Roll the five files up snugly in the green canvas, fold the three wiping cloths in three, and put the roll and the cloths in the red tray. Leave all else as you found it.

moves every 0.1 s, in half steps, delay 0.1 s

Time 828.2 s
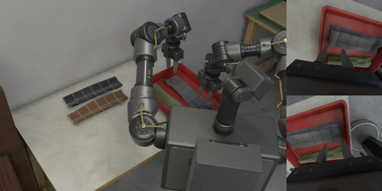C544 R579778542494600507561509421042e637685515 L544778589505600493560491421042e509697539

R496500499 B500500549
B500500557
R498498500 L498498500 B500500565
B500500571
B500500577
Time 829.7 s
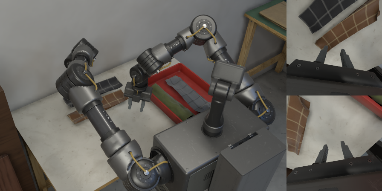C544 R500778518491600502598509482042e561685537 L442778529509600498598491482042e449697469

R502500502 L502500502 B500500526
L502500502500502500500 B500500514
R503500503 L505500503
hold
L502498502
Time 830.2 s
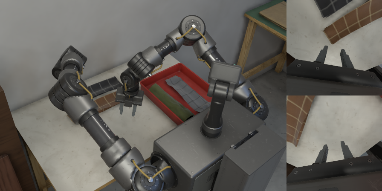C544 R493778512491600501599509490042e552685536 L434778518509600499599491489042e446697459

hold
hold
hold
hold
R499502514500494500505 L502502502500494500505
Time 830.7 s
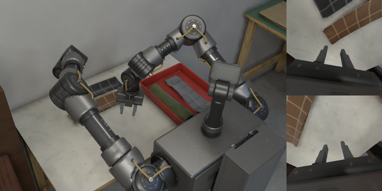C544 R493778512491600501599509490042e552685536 L434778519509600499599491489042e447697459

R495506530500488500500 L501506504500488500500
R491512549500480500500 L500512508500480500500
R488516563500474500505 L500516510500474500506
R486518571500470500500 L500518510500470500500
R485518575500468500504 L500518510500468500504
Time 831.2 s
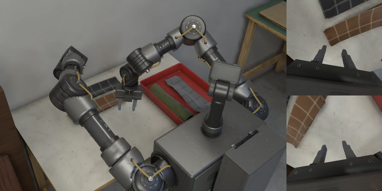C544 R491780523491600499599509505051e554687539 L434780521509600500600491505050e446699460

R485520577500468500500 L502520511500468500500
R484520578502468502503 L499520512500468500504
R487518577502468502500 L499520512500468500500
R485518577500468500504 L499518512500466500503
R485518577500468500500 L502518511500466500500
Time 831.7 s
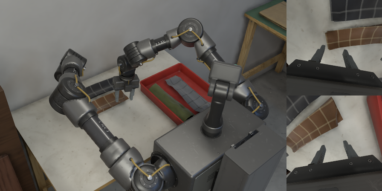C544 R487785542491600497594509533062e554693543 L434785524509600502594491533061e445705462

R485518575502468500503e484536509 L502518511502468500503
R486518571502470500500e484540509 L500518510502472500500
R488516563500474500500e480542506 L500516510500474500500
R491512551500480500500e483536502 L500512508500478500500
R494508536502486500500e487528501 L501508504500484500500
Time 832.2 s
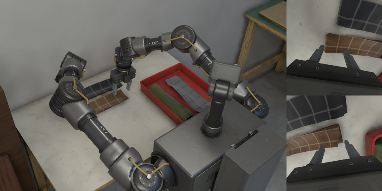C544 R484790560493600494582509556065e549701545 L434790526508600505582491556064e443710463

R496504520502492500500e492518500
R499500506500496500504 L500500500500498500505
R500500500
hold
R500500500502500500497 L500500500500500500497
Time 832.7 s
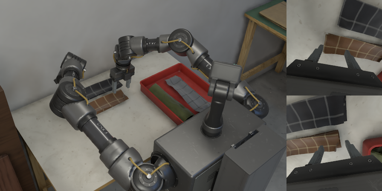C544 R483791564493600494579509560069e547706545 L434790527507600505579491560069e443711463

hold
hold
hold
R498506500 L498506498
R497512497 L497512497
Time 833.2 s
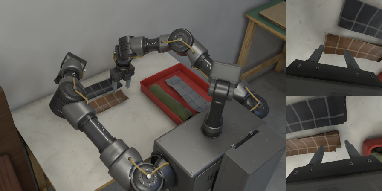C544 R483791564493600495579509561066e547705545 L434791527507600505579491560066e443711463

R495522497 L495522497
R495526497 L493526496
R496532499 L495530497
R498532500 L498532498
R500528500 L500528498
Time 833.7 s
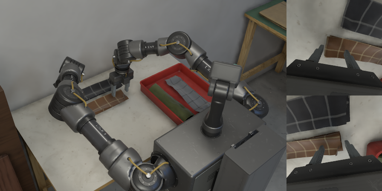C544 R482797563493600495579509561066e546709545 L433797526508600505579491560066e442714463

R500520500 L500520500
R500512500 L500512500
R500508498 L500508500
hold
hold
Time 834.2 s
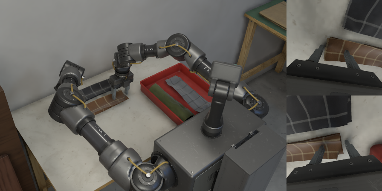C544 R482800563493600495579509561066e545712546 L433800526507600505579491560066e441717463

R498506498498500498496 L502504500498500502496
R497506497500500498500 L503504503497500503500
L505504503
R493504494500500502496 L505502505500500498496
R491504494498500502500 L505502505
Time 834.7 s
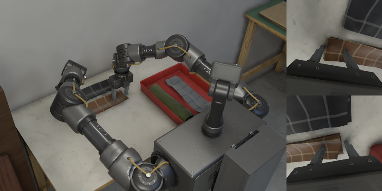C544 R482801563494600496579507561058e544713544 L434801526505600504579494561059e442717464

R492504492498500502496 L505502505502500498496
R493504494 L505502505502500498500
R493504494497500503496 L505502505503500497496
R493504494 L507502506
R493504494497500503496 L507502506503500497496
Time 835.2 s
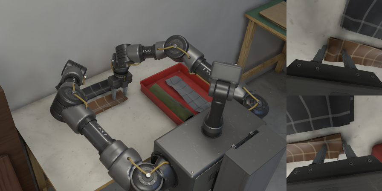C544 R481801562494600495579508560053e543713544 L434801527506600505579492561052e442717464

R491504494497498505500
R491504494495498505496 L505504505503500497496
R489504493 L505504505
R491504494497500503496 L505504505503500495496
R491504494497500505500 L507504506
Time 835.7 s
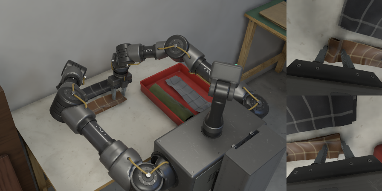C544 R479801561492599494579510561043e544713544 L436801528508599506579490561041e442717464

R493504494495500505496 L507504506503500495496
R493504494495500505500 L509504506503502495500
R495506497494500507496 L507504506506500493496
R493506494494500507500 L505504505506500493500
R493506494494500507496 L503504505506500493496
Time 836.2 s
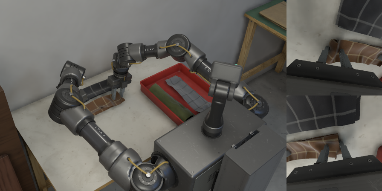C544 R478800560488599491579515560035e545713546 L437800528512599509578485560035e441718463

R491506494494500509500 L505506507506500491500
R493506496492500510496 L505506505507500489496
R491506494 L506506508
R493506496495500503496 L505506505503500495496
R491508496 L507506506
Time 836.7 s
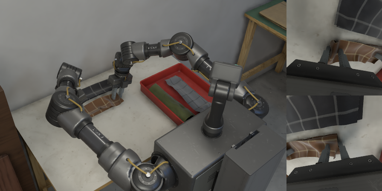C544 R477800559483598487578521559025e549714550 L438800529517598513578479559024e438719460

R492506498500500502496 L505506505500500498496
hold
R496506499500498502496 L501504504500500498496
hold
R498504500498500502496 L500504502502500500496
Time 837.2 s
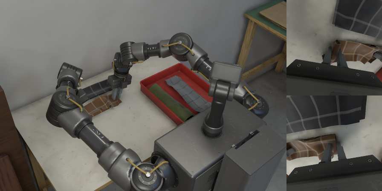C544 R477800559483598487577522560018e548714549 L438800530518598513577478559017e439719461

hold
R498504502500500500496 L500502502500500500497
R498504502500500500500
R498504502500500500497 L500502502500500498497
hold
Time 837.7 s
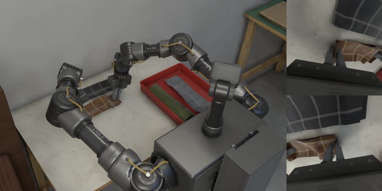C544 R477801559482598486577522559011e548715549 L439801530517598513578478559011e438720461

R500504500 L498502500500500500500
hold
R500504500500500500497 L498502500500500500497
hold
hold
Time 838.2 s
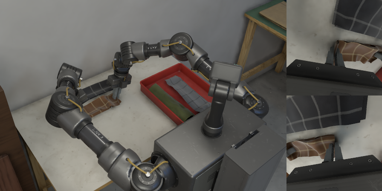C544 R476800559482597486577523559006e548714550 L439801530518597514577478559006e438720460

L500502502
hold
L500502502500500500506
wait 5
R502504500
R503500503
R509498506500500498506
R514498511
R517498514500500500506
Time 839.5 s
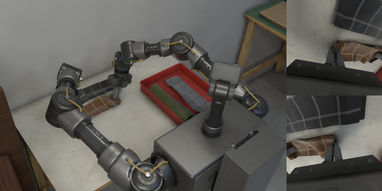C544 R477799559482597486577523559005e549714550 L439801530518597514577477559006e438720460

R521498515
R521500515
R521502517
R519502517
R519502517
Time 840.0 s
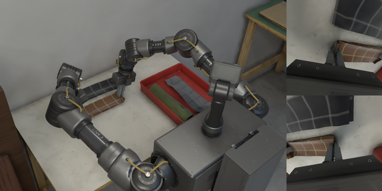C544 R482799563481597486577523560004e553713553 L439801530518597514577477559006e438720460

R521502517
R521502517
R521502517 L493502494
R519502517 L492502492497498503506
R515502514503502495500
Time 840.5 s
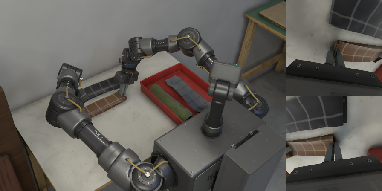C544 R484799565480597485576525560005e557713556 L440801531520597515578475558007e438720460

L488502491
hold
hold
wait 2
R508500508 L489502493
R505500505 L493500496
